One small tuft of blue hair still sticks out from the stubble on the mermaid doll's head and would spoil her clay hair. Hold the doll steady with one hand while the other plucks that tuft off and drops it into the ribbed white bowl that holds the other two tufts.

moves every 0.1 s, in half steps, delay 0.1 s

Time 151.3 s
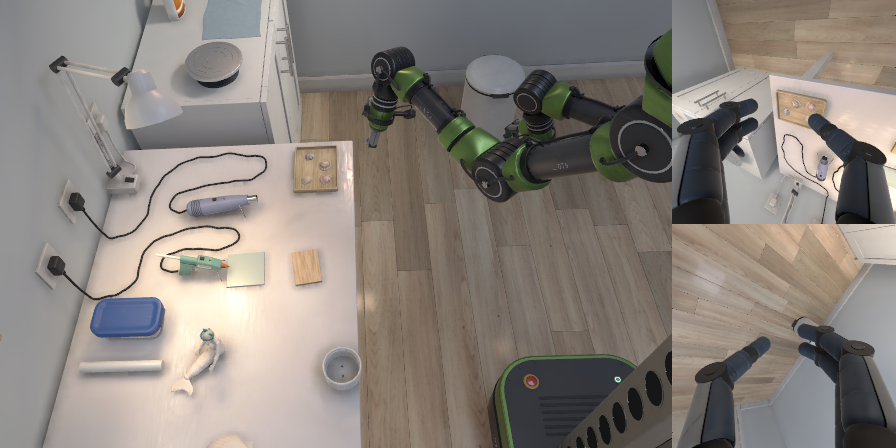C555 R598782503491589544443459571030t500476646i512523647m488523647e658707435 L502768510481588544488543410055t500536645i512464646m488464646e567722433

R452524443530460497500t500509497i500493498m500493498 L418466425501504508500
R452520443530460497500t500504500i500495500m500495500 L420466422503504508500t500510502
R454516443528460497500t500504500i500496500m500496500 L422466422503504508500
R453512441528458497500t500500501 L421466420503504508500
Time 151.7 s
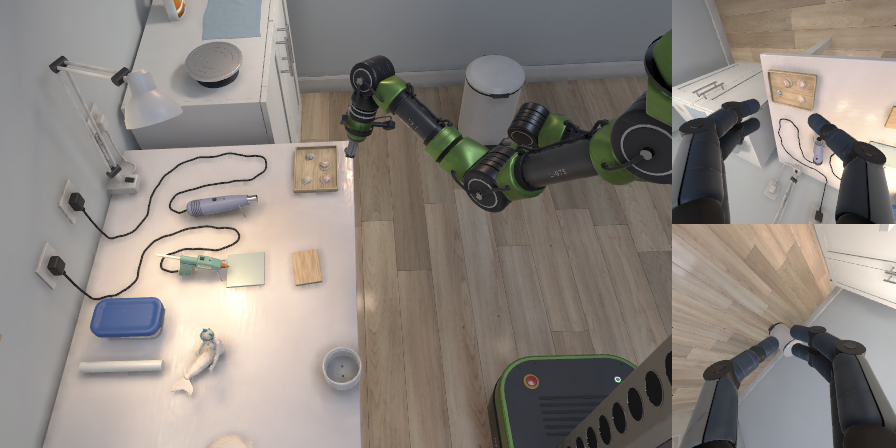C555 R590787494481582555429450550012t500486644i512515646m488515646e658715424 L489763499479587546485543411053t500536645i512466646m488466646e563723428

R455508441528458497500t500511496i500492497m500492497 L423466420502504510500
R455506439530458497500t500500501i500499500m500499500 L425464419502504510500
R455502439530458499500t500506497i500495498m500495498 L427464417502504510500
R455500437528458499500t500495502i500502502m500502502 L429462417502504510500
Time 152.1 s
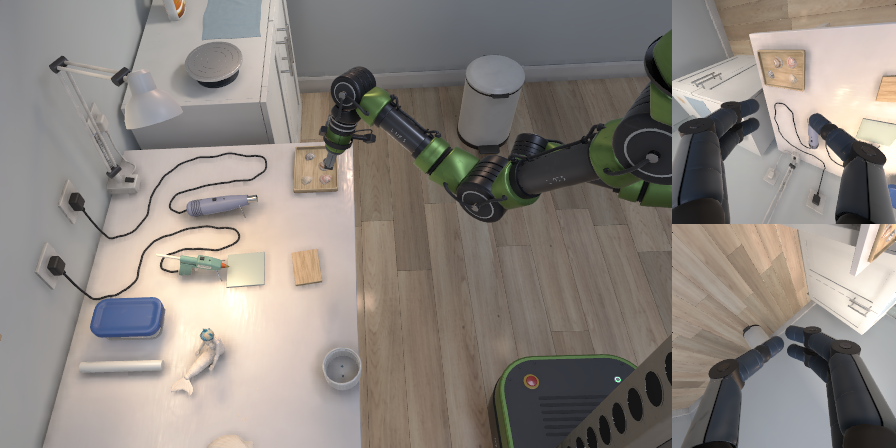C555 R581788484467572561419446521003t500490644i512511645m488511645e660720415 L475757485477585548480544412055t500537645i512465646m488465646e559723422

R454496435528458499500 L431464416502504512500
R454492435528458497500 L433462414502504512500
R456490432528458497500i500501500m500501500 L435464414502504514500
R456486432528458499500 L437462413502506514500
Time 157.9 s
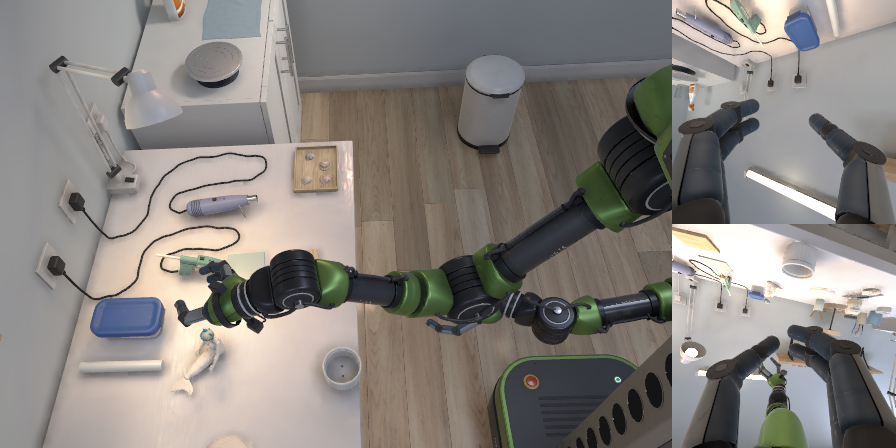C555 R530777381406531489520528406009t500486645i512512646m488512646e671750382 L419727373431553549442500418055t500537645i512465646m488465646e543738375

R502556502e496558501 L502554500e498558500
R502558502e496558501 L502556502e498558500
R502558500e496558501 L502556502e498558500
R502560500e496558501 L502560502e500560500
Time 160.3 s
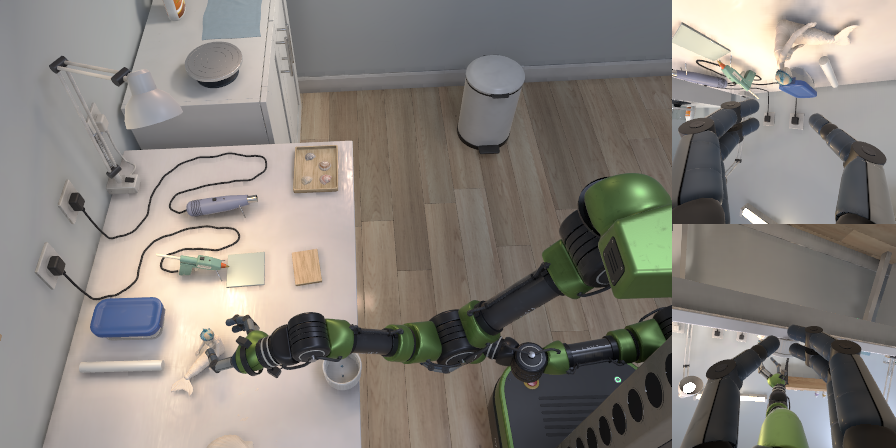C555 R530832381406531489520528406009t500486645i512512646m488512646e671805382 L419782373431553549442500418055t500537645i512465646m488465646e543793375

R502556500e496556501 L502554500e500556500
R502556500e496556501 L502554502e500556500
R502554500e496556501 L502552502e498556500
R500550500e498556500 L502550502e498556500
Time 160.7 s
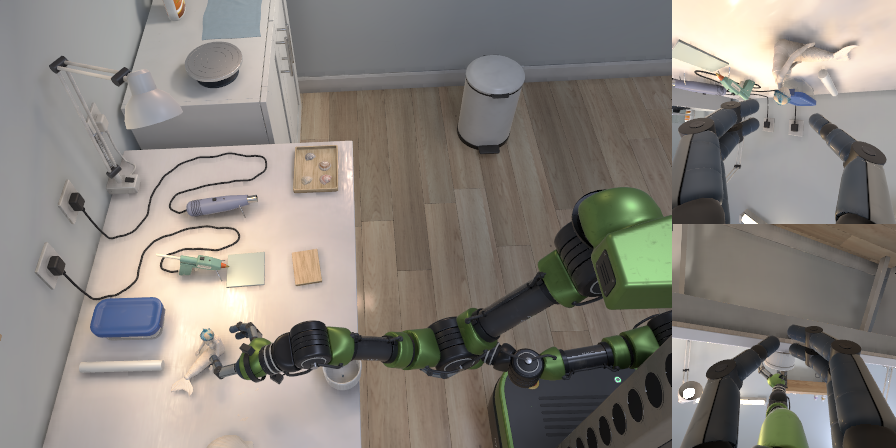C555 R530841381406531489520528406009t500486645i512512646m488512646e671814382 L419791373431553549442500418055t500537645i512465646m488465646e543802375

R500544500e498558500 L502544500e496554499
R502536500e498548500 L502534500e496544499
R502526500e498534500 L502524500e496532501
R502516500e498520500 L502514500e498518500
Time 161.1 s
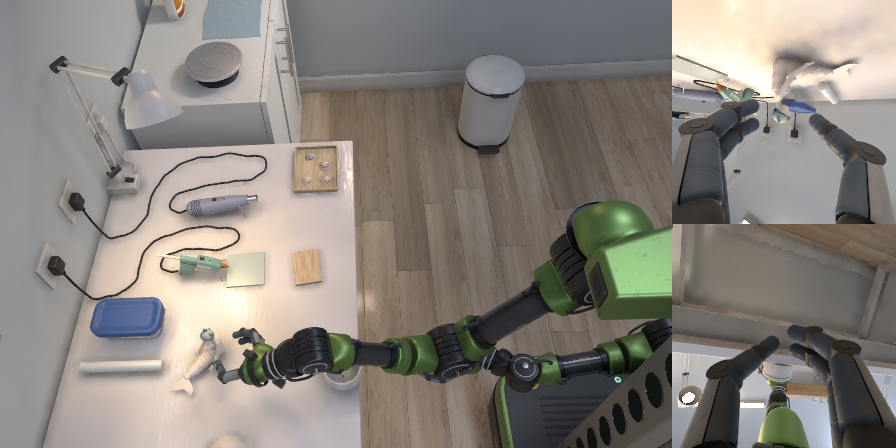C555 R530849381406531489521527406009t500486645i512512646m488512646e671823382 L419799374431553549442500418055t500537645i512465646m488465646e542811375

L502508500
hold
hold
hold
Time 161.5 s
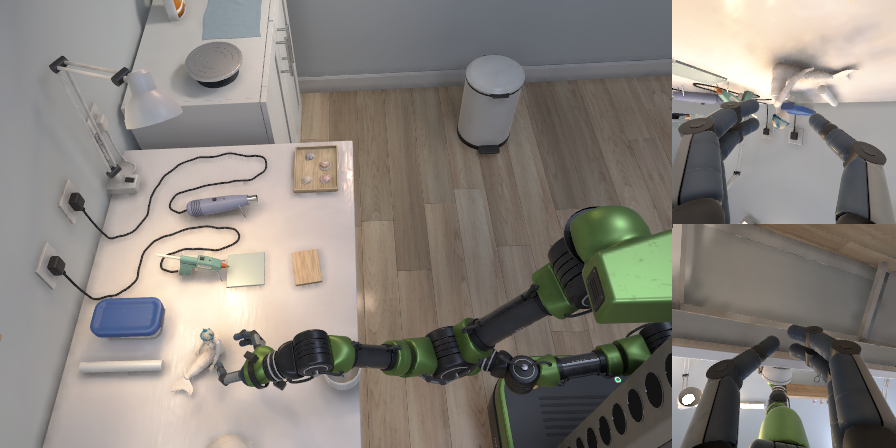C555 R530851381406531489520528406009t500486645i512512646m488512646e671826382 L419801373431553549442500418055t500537645i512465646m488465646e542813375

L493506507500498500500
L485514517
L471526529500496502500
L462536537500496502500
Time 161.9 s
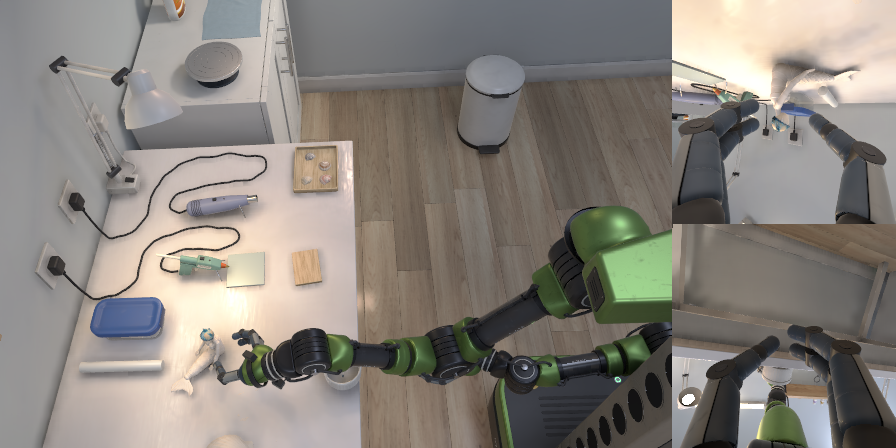C555 R530851381406531489520528406009t500486645i512512646m488512646e671826382 L417802375430553549443500418055t500537645i512465646m488465646e542813376

L454540542
L454540542500496500500
L459534535
L466528528
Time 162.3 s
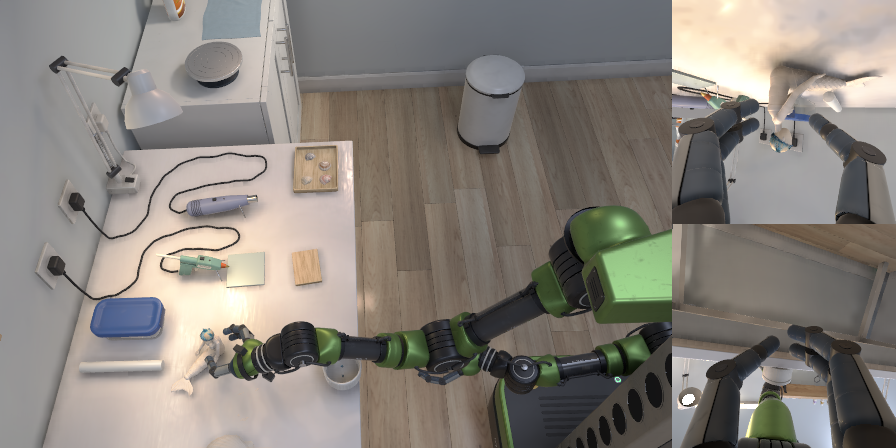C555 R530851381406531489520528406009t500486645i512512646m488512646e671826382 L410808381429553547444500417055t500537645i512465646m488465646e539811379

L475518518
L482512513
L490508510
hold
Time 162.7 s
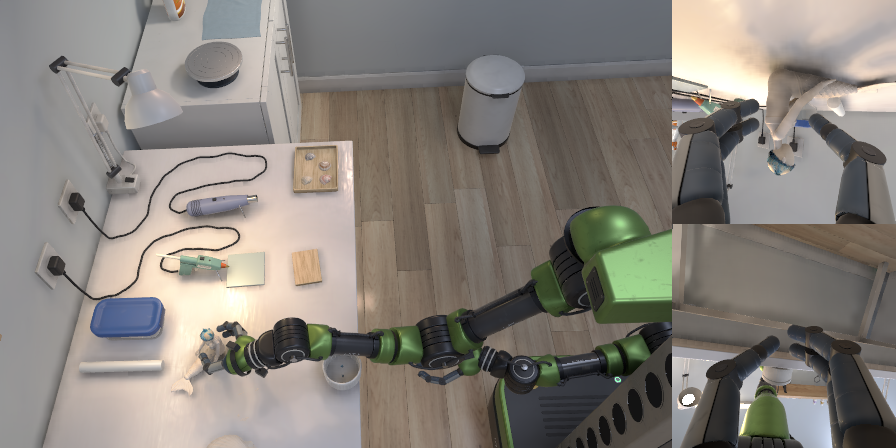C555 R530851381406531489520528406009t500486645i512512646m488512646e671826382 L406812384429553547445500416055t500537645i512465646m488465646e537809380

hold
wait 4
L502498498
hold
hold
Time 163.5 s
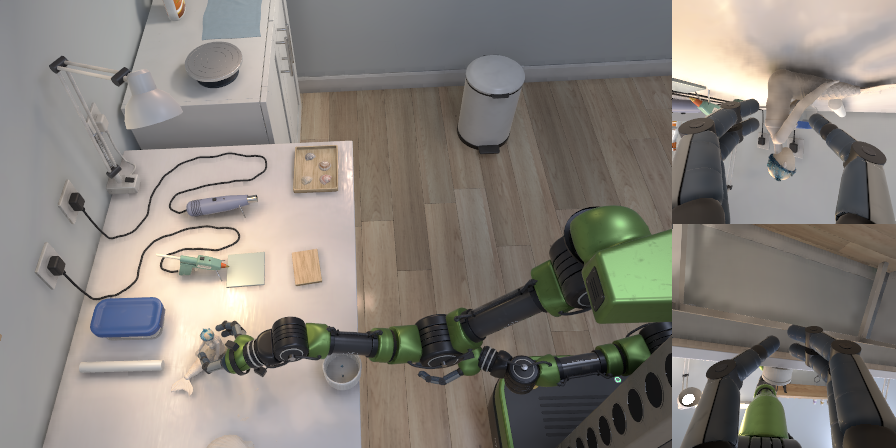C555 R530851381406531489520528406009t500486645i512512646m488512646e671826382 L405812384429553547445500416055t500537646i512465646m488465646e536809381

Lt500495500i500505500m500505500
hold
Lt500495500i500505500m500505500
Lt500495500i500505500m500505500
Lt500495500i500505500m500505500
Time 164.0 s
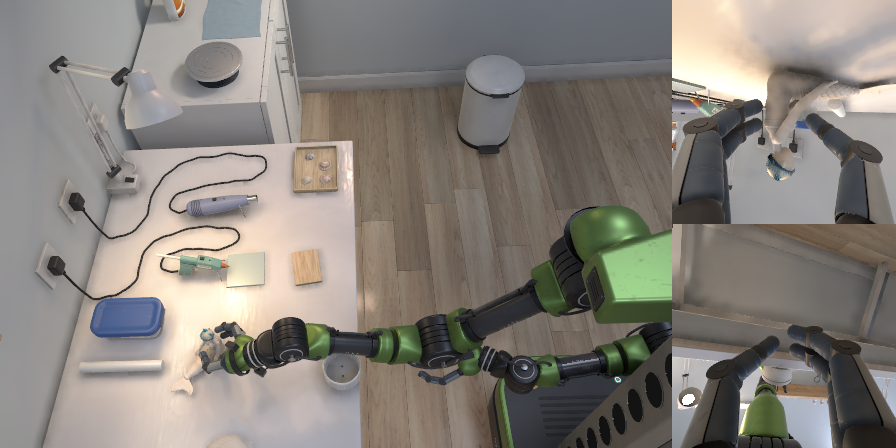C555 R530851381406531489520528406009t500486645i512512646m488512646e671826382 L405812384429553547445500416046t500532646i512469646m488469646e536809381

Lt500495500i500505500m500505500
Lt500495500i500505500m500505500
Lt500495500i500505500m500504500
Lt500495500i500505500m500504500
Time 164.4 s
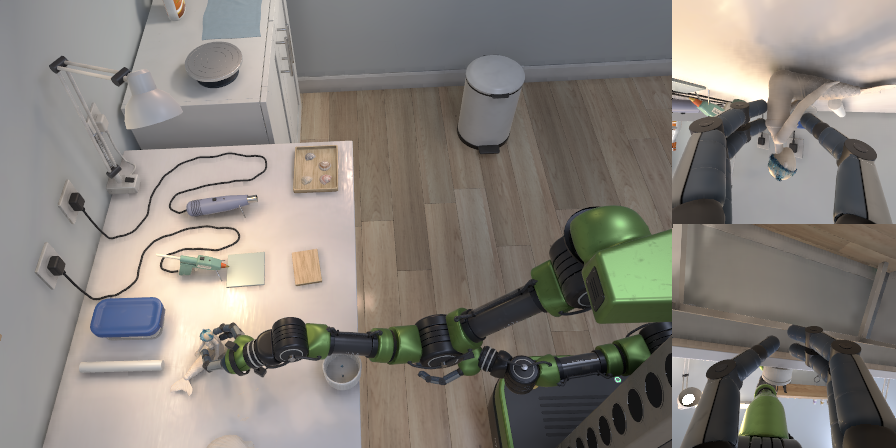C555 R530851381406531489520528406009t500486645i512512646m488512646e671826382 L405812384429553547445500416035t500526646i512475646m488475646e536809381

Lt500495500i500505500m500504500
Lt500499500i500499500m500504500
Lt500499500i500501500m500501500
Lt500491497i500507498m500505498
Lt500482493i500514496m500511496
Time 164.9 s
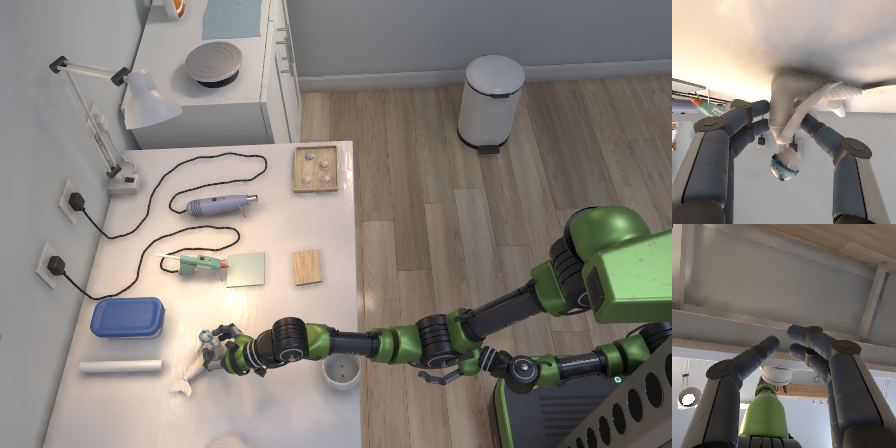C555 R530851381406531489520528406009t500486645i512512646m488512646e671826382 L405812384429553547445500416028t500523646i512477647m488478647e536809381

Lt500478490i500518494m500516494
hold
Lt500481492m500517494
hold
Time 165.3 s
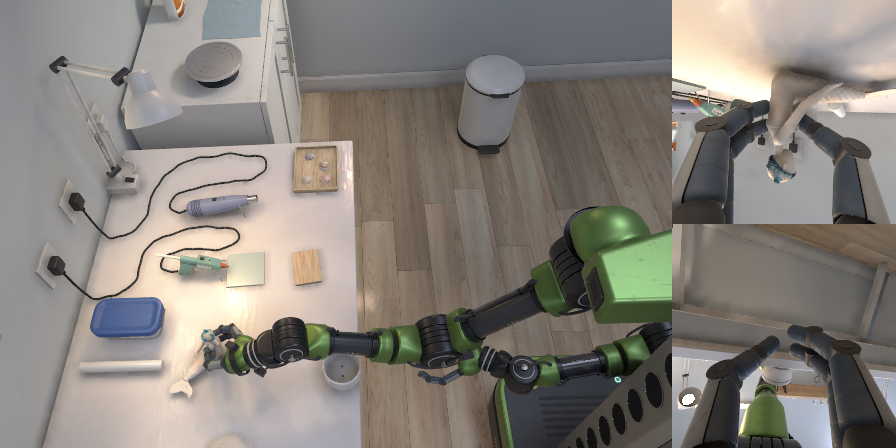C555 R530851381406531489520528406009t500486645i512512646m488512646e671826382 L405812384429553547445500416024t500520644i512478647m488479646e536809381

Lt500482493i500518493
hold
hold
R500498500 L502482500
R497498496500498500500 L502464502502498502500
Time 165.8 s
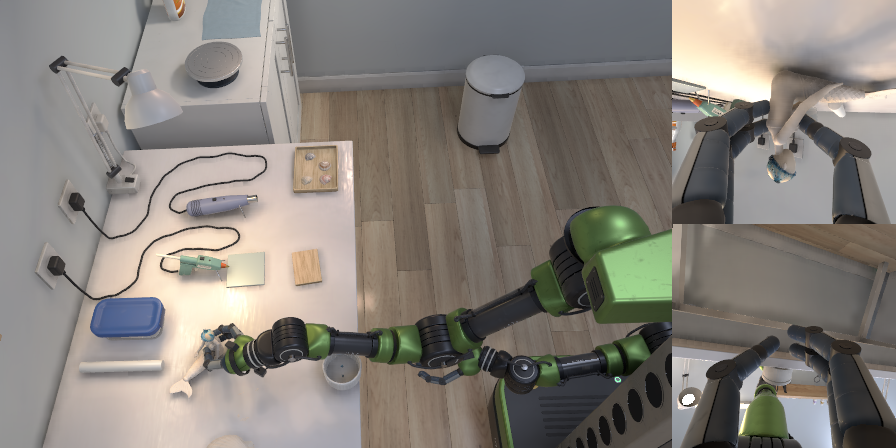C555 R530851381406531489520528406009t500486645i512512646m488512646e671826382 L405812384429553547445500416024t500520644i512478646m488479646e536809381

R494496487500496500500 L503438508505490503500
R490494477498494500500 L507422517509482507500
R486494468496494501500 L511424527514472510500
R486494464496492501500 L514436534518466513500
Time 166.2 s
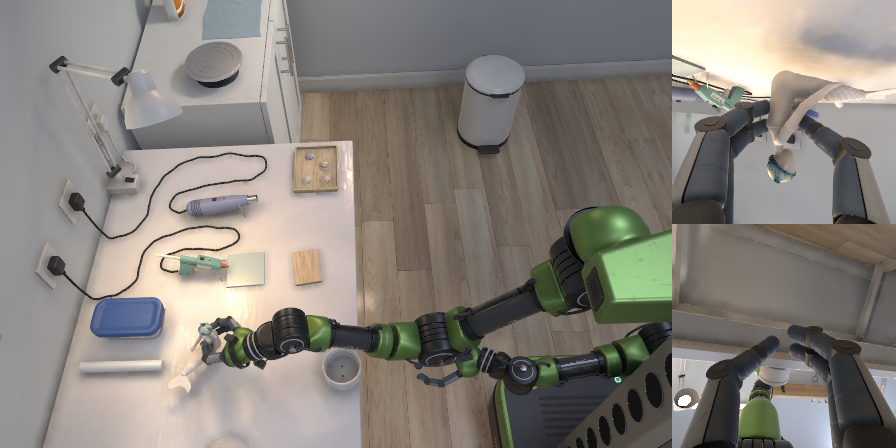C555 R529851379406531487522527406009t500486645i512512646m488512646e671825382 L405803386425550544450502413024t500520644i512478646m488479646e536808382

R487496462496492501500 L515450540521462517500
R490498463498492498500 L517458540521462519500
R490496465498492498500 L521464539522462523500
R490496467498494498500 L522468537522462525500
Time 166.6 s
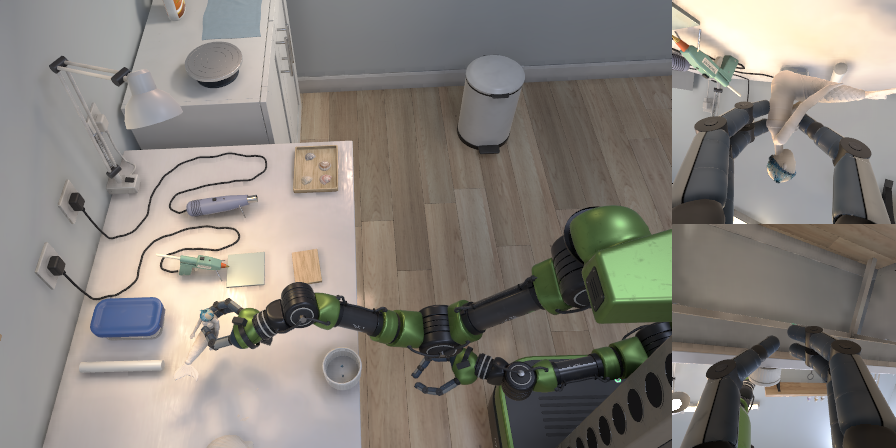C555 R527851373407531483526525407009t500486645i512512646m488512646e668824380 L407796391415540534465507406024t500520644i512478646m488479646e538810387

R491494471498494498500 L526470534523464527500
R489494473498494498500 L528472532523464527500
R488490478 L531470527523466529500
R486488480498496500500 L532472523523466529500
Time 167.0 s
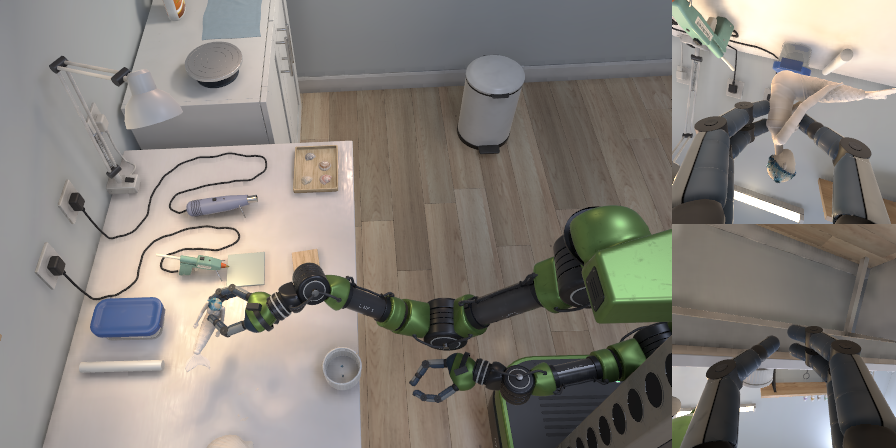C555 R525850368408532479530524407009t500486645i512512646m488512646e666823379 L410791396404523518485516402024t500520644i512478646m488479646e542814394

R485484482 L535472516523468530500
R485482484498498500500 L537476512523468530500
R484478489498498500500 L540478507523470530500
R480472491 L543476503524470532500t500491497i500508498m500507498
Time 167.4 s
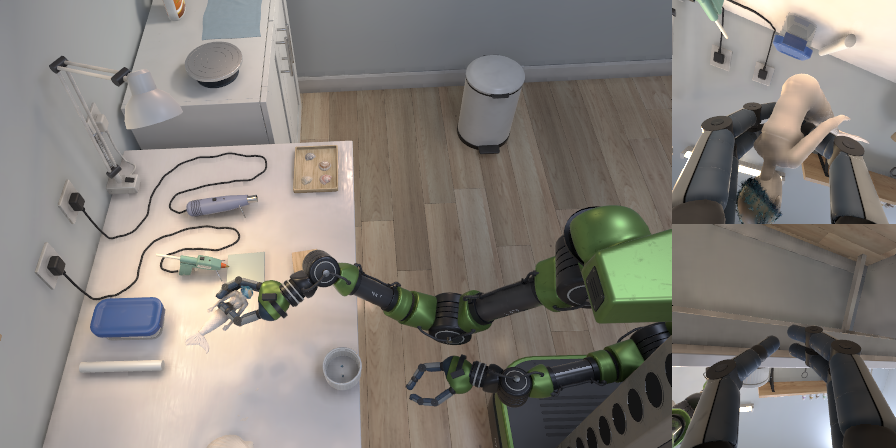C555 R523848365408531477531523408009t500486645i512512646m488512646e664822378 L415786399400505502499527404000t500506639i512491642m488492642e546817398

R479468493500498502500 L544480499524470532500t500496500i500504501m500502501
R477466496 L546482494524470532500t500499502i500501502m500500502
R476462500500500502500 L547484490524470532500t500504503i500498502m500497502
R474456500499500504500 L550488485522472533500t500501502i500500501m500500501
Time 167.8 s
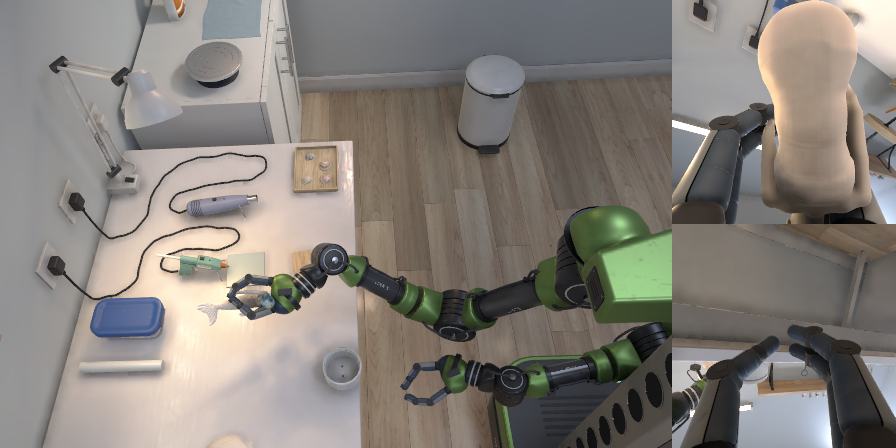C555 R520844364408531476531523408009t500486645i512512646m488512646e661820377 L421783399401491488508538408000t500503640i512494643m488494643e550819401

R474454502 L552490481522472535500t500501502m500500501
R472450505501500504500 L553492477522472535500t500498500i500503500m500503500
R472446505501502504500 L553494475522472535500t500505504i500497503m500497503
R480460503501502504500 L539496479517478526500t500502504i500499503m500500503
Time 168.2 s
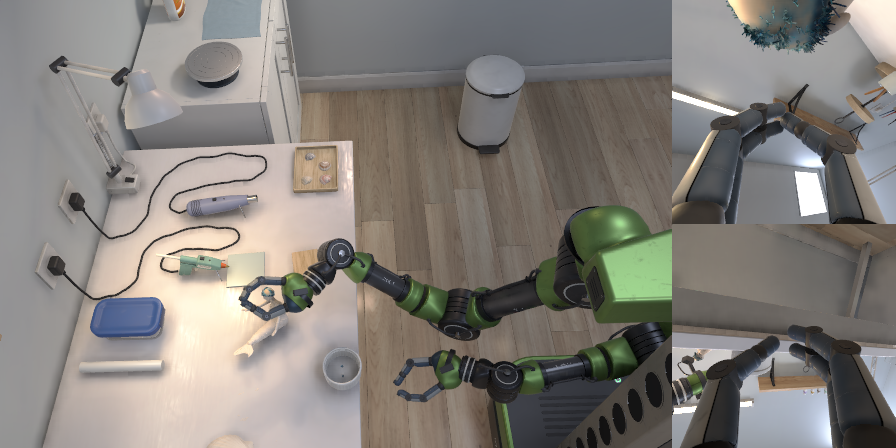C555 R514836365407529476531523408009t500486645i512512646m488512646e657817377 L430781396409474469513552416000t500505642i512494644m488493644e554821403

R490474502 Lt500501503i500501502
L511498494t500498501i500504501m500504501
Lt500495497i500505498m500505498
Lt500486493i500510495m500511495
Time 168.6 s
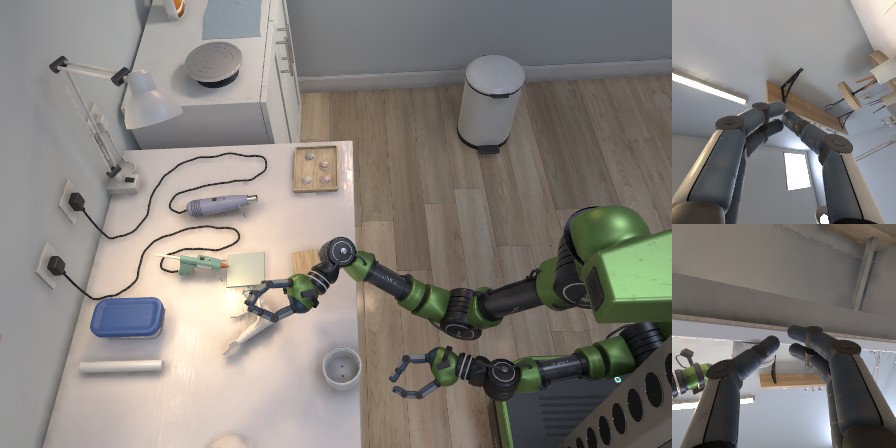C555 R512832365407528477530524408009t500486645i512512646m488512646e655815377 L434781393414468461515558420000t500507646i512493647m488493647e555821403

Lt500480489i500515492m500516492
Lt500485493i500511495m500512495
Lt500493497i500506497m500506497
Lt500501500i500501500m500501500
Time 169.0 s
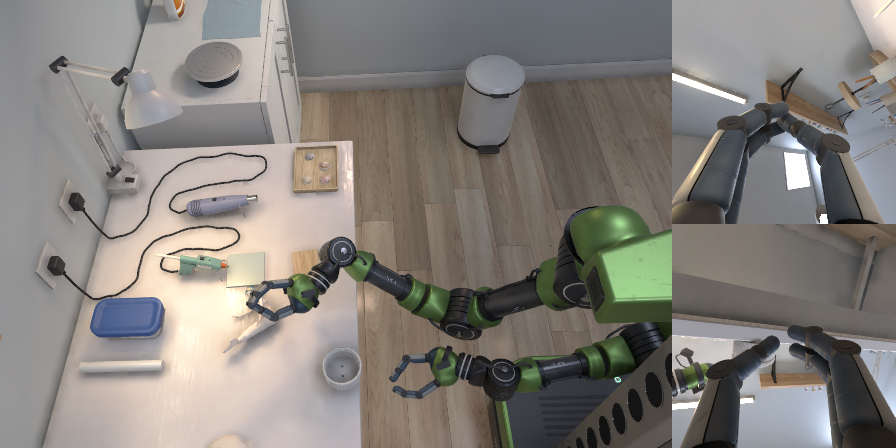C555 R512832365407528477530524408009t500486645i512512646m488512646e655815377 L434781393414468461515558420000t500501643i512497645m488497646e555821403

Lt500501500i500499500m500499500
hold
L500500500500500498500t500501500i500499500m500499500
L493504507497502492500t500512502i500489501m500489501
L487510516491506483500t500522502i500481501m500478501
L476516526485510474500t500528501i500475501m500475501
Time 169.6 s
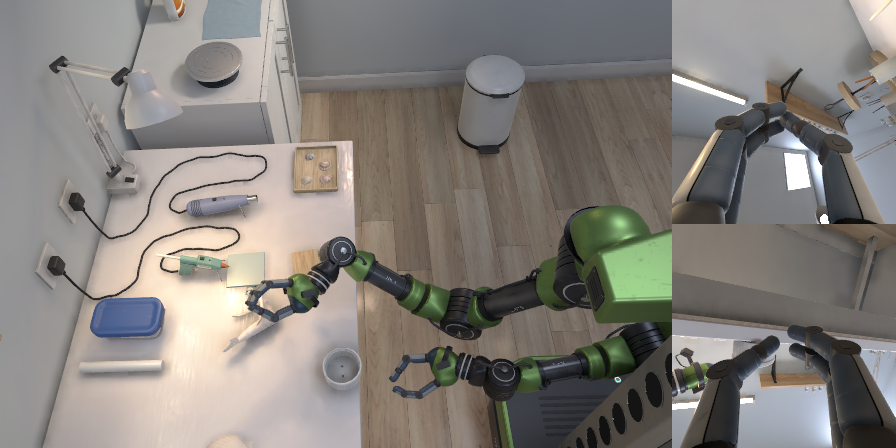C555 R512832365407528477530524408009t500486645i512512646m488512646e655815377 L434782394414469461515557420000t500506644i512493646m488493646e555821403

L471522533482512467500t500523500i500478500m500478500
L466526536479512461500m500487499
L466528538479514459500
L468526538477514459500
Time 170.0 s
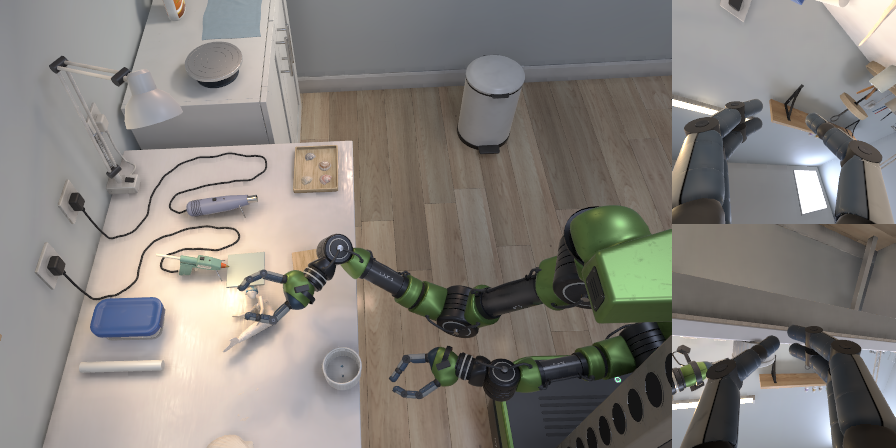C555 R512832365407528477530524408009t500486645i512512646m488512646e655815377 L430784398408478467519549415048t500533646i512469647m488468647e553820405

L470526538477516459500
L470524536477516459500
L472522535477516459500
L473522533477516459500
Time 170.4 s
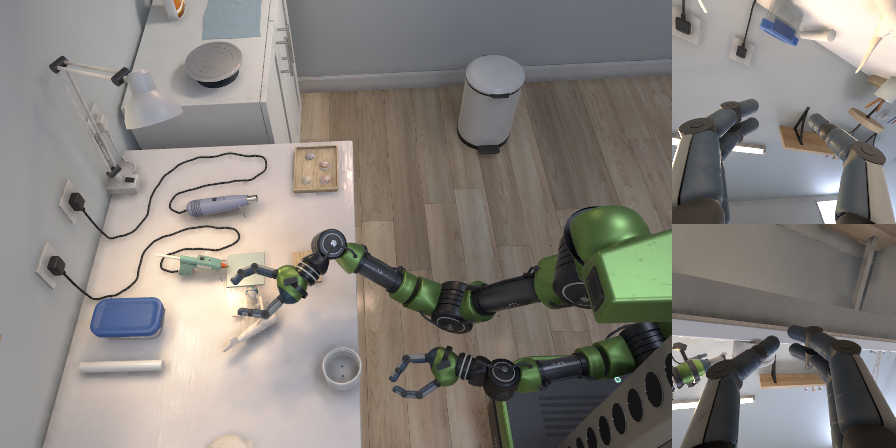C555 R512832365407528477530524408009t500486645i512512646m488512646e655815377 L423790405403498477521532408055t500537646i512464647m488464646e549817406

L475520533477516459500
L477518532479516459500
L479516530479516459500
L483514529477518459500
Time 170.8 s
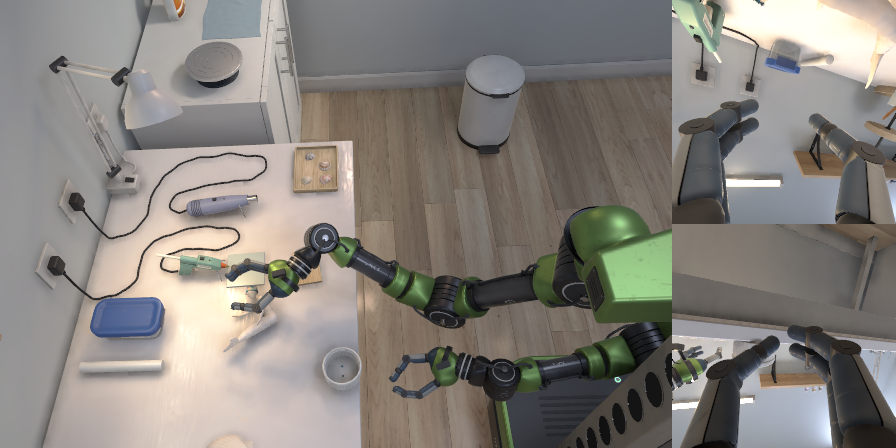C555 R512832365407528477530524408009t500486645i512512646m488512646e655815377 L419794409403516483519518404055t500537646i512464647m488464646e545813408

L484512527477518459500
L486510525477520459500
L488508524477520461500
L490508522477520461500
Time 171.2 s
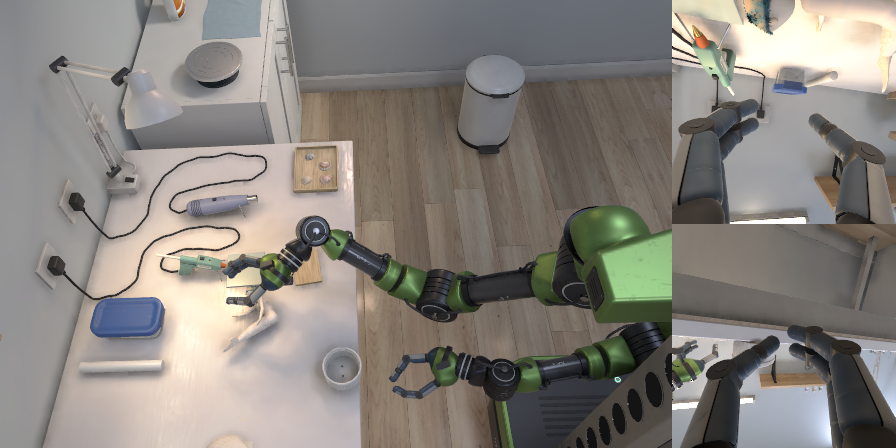C555 R512832365407528477530524408009t500486645i512512646m488512646e655815377 L416797415408538490511501401055t500537646i512464647m488464646e540808410

L491506520477518461500
L495504519477520461500
L497502517477520461500
L500500514477520461500
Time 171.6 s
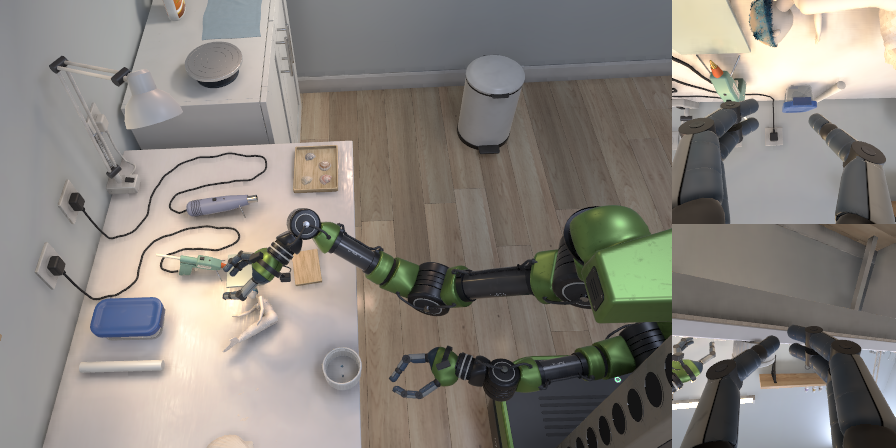C555 R512832365407528477530524408009t500486645i512512646m488512646e655815377 L414799418417556493499487401055t500537646i512464647m488464646e535803412

L502500512477520461500
L504500511477520461500
L506498509478522463500
L507498507478522463500
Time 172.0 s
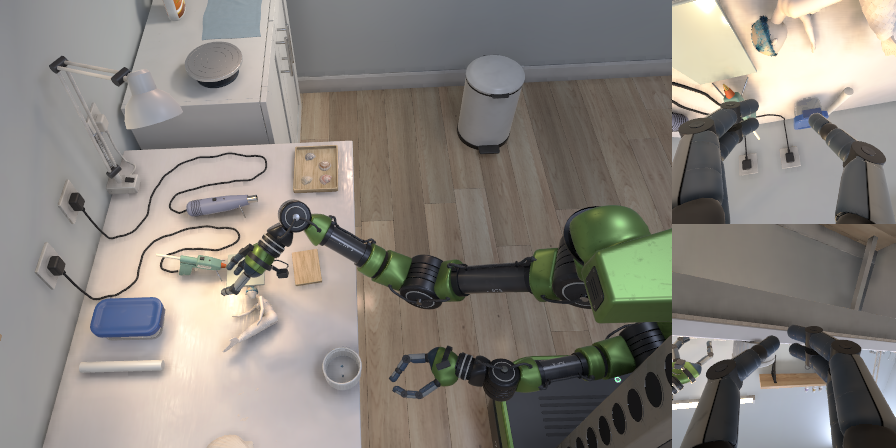C555 R512832365407528477530524408009t500486645i512512646m488512646e655815377 L414800421431572494485477404055t500537646i512464647m488464646e531797414

L511498506477522461500
L513496504477520461500
L514496502477520461500
L516498501479522463500
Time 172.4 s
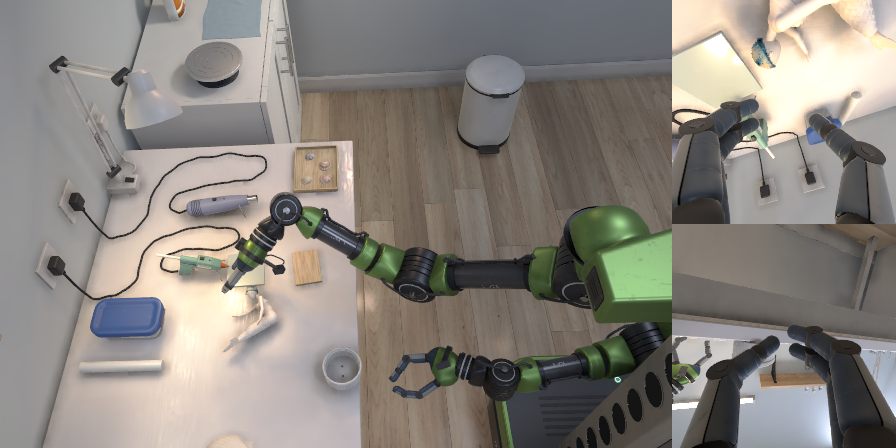C555 R512832365407528477530524408009t500486645i512512646m488512646e655815377 L416801422446584491468470410055t500537646i512464647m488464646e527791415

L518498499479522463500
L520498497479522463500
L521498494479522461500
L523500492477522461500
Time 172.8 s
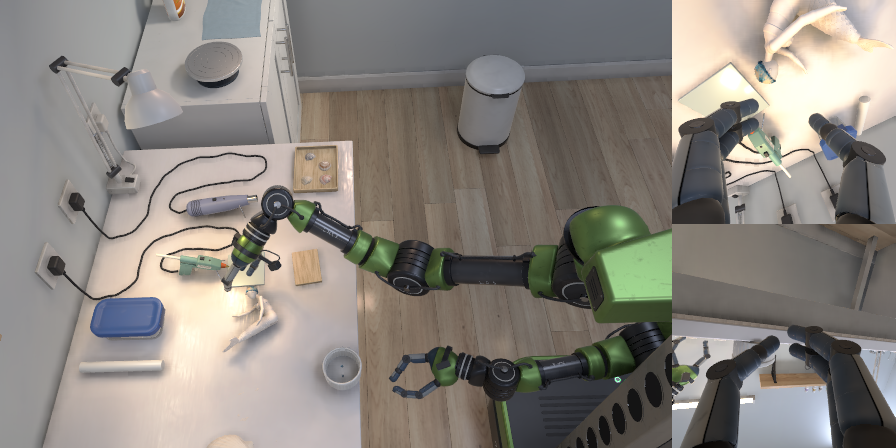C555 R512832365407528477530524408009t500486645i512512646m488512646e655815377 L418801422463592487452469418055t500537646i512464647m488464646e524785416

L525500492479522461500
L527502491479522461500
L529502491479522461500
L531504489479522461500
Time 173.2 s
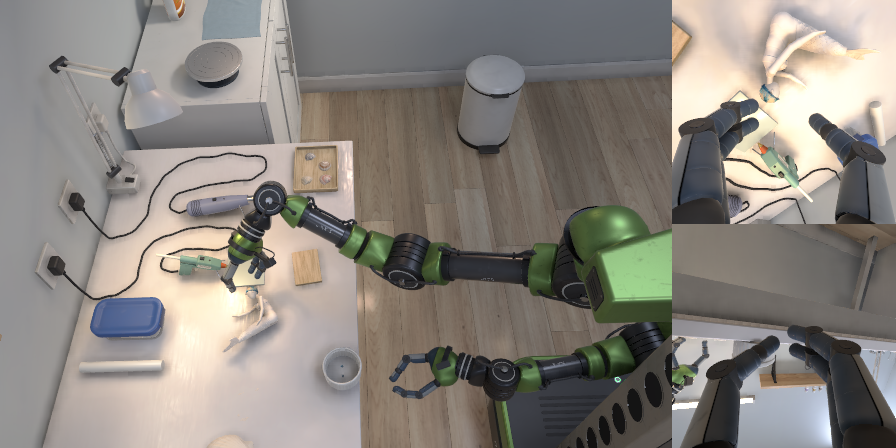C555 R512832365407528477530524408009t500486645i512512646m488512646e655815377 L422802421482596479436472428055t500537646i512464647m488464646e521779417

L531504489481520463500
L527504489484518468500
L523502490485514474500
L519502491488510480500
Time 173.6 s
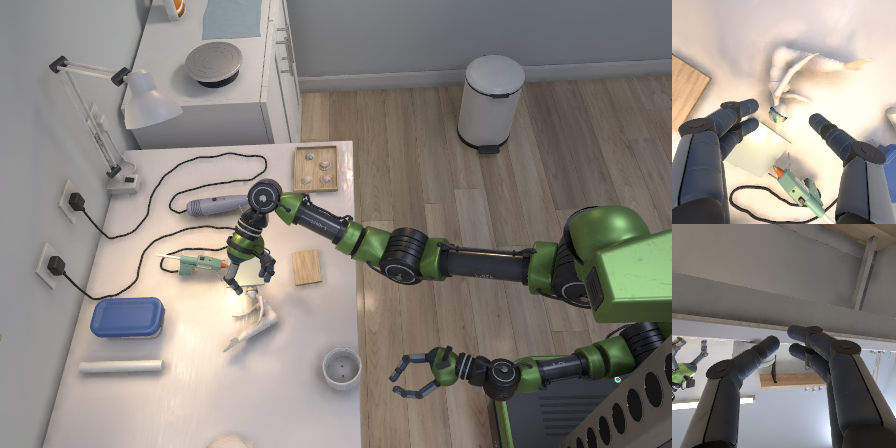C555 R512832365407528477530524408009t500486645i512512646m488512646e655815377 L426803420497596471425479438055t500537646i512464647m488464646e520775418

L513500494492508487500
L510500496497504492500
hold
hold
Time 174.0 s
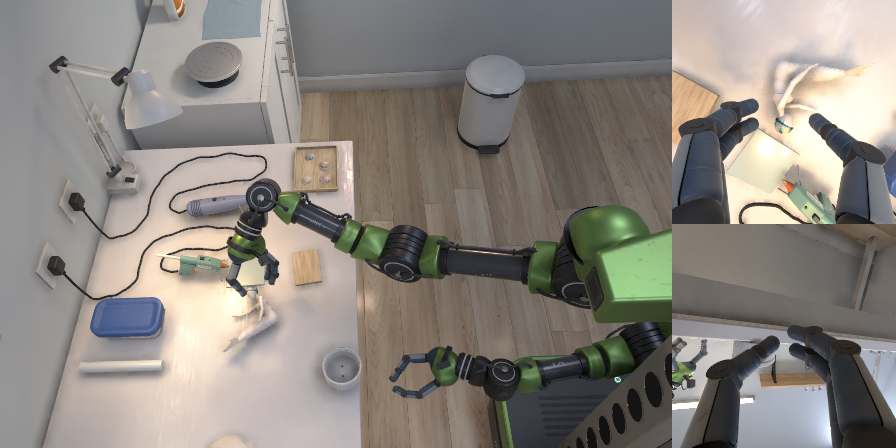C555 R512832365407528477530524408009t500486645i512512646m488512646e655815377 L429803419506594465419485444055t500537646i512464647m488464646e519773418

hold
L503506493
L504518489
L505534483500500502500
L507546479
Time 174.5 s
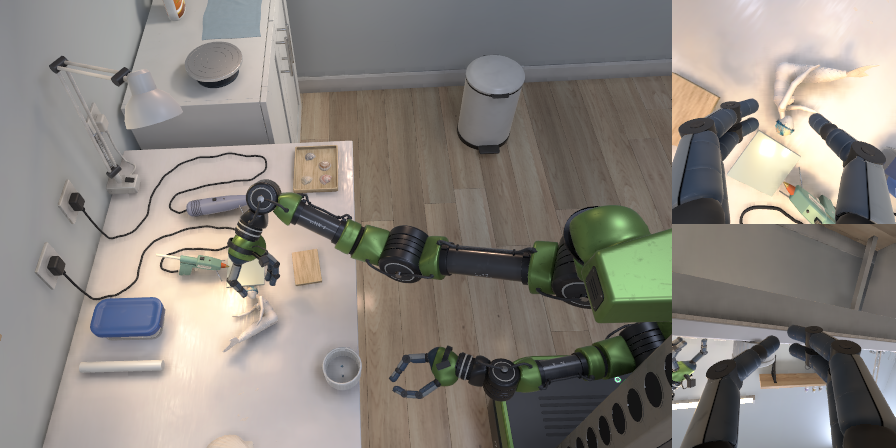C555 R512832365407528477530524408009t500486645i512512646m488512646e655815377 L430805418507594465419485444055t500537646i512464647m488464646e519774418

L506554477
L506554477500498502500
L507548479
L505538483
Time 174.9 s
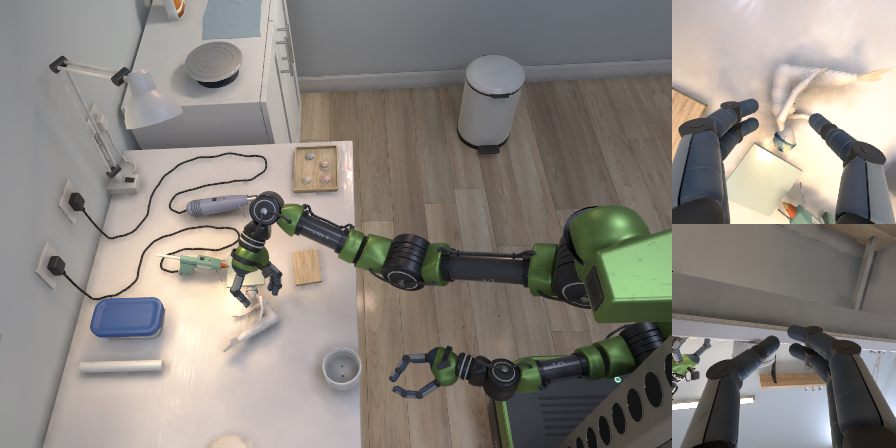C555 R512832365407528477530524408009t500486645i512512646m488512646e655815377 L430813415506594465419485443055t500537646i512464647m488464646e521780416

L506528487
L505518491
L503510493
hold
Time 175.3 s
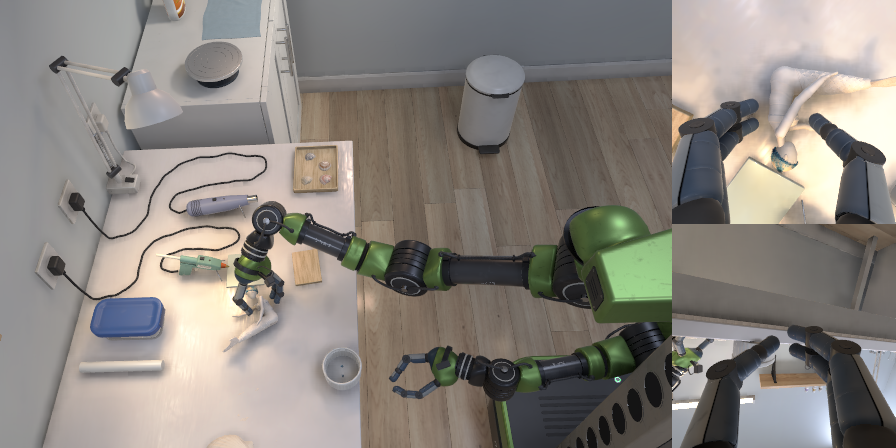C555 R512832365407528477530524408009t500486645i512512646m488512646e655815377 L431818413506594466419484443055t500537646i512464647m488464646e522783415

hold
hold
hold
L504498497t500495500i500505500m500505500
hold
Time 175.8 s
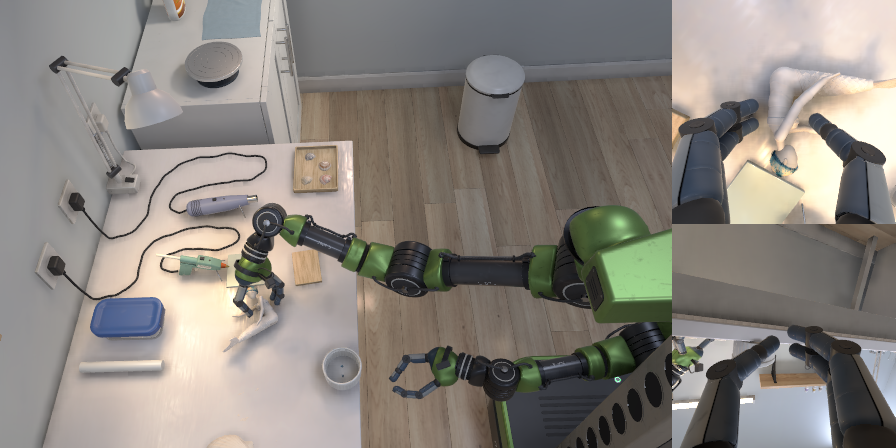C555 R512832365407528477530524408009t500486645i512512646m488512646e655815377 L431819412506594466419484443055t500537646i512464647m488464646e522784414

Lt500495500i500505500m500505500
L504498497t500495500i500505500m500505500
Lt500495500i500505500m500505500
Lt500494500i500505500m500505500
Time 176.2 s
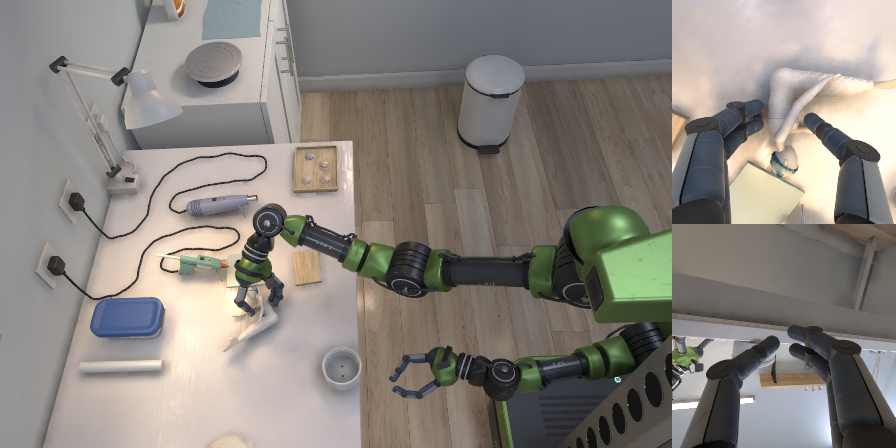C555 R512832365407528477530524408009t500486645i512512646m488512646e655815377 L431819412506594466419484443043t500530646i512471647m488471647e523784414

Lt500494500i500505500m500505500
Lt500494500i500505500m500505500
Lt500494500i500505500m500505500
Lt500494500i500505500m500505500
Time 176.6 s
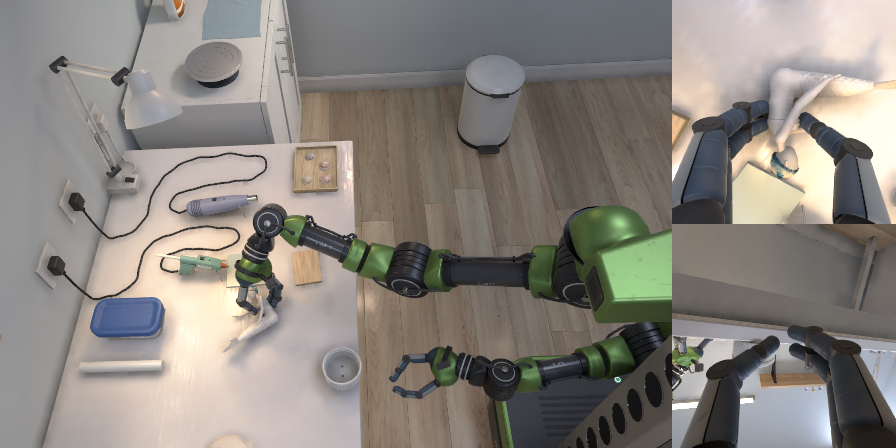C555 R512832365407528477530524408009t500486645i512512646m488512646e655815377 L431819412506594466419484443030t500523646i512476647m488476646e523784414

Lt500500499i500501500m500505500
Lt500495498i500504498m500502499
Lt500487495i500510496m500508497
Lt500479492i500516495m500513495
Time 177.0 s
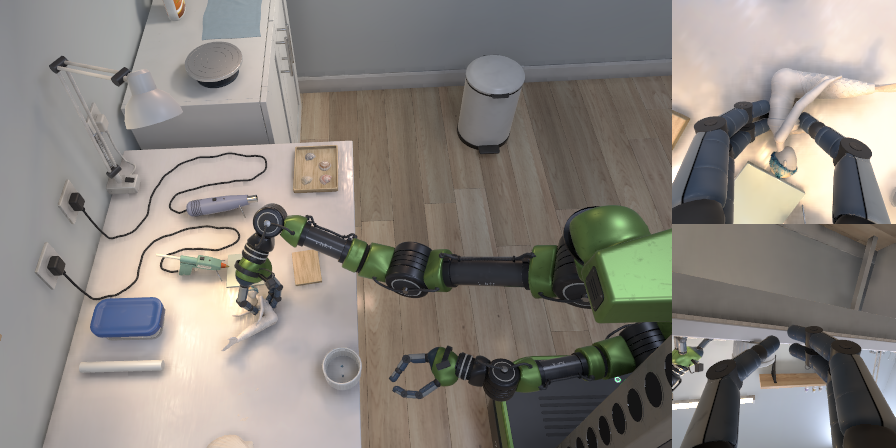C555 R512832365407528477530524408009t500486645i512512646m488512646e655815377 L431819412506594466419484443028t500523646i512477647m488479647e523784414

Lt500478491i500517495m500516495
Lt500478491i500518494m500517494
Li500519494
Lt500478491m500518494
Li500519493
hold
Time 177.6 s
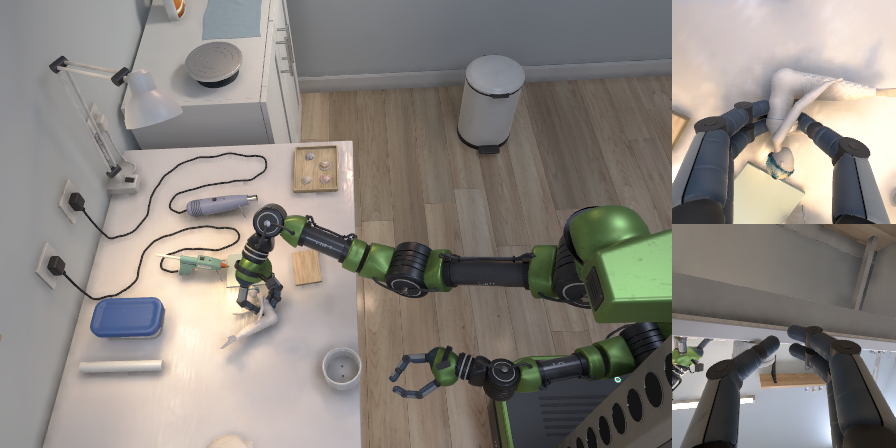C555 R512832365407528477530524408009t500486645i512512646m488512646e655815377 L431819412506594466419484443024t500520645i512478646m488479646e523784414

hold
R500496500 L502484500
R498492500502500500500 L500470500501498504500
R494484503504500501500 L496452501502494512500
R493476505 L494444503506488521500
R491470506505500503500 L491448506507482531500
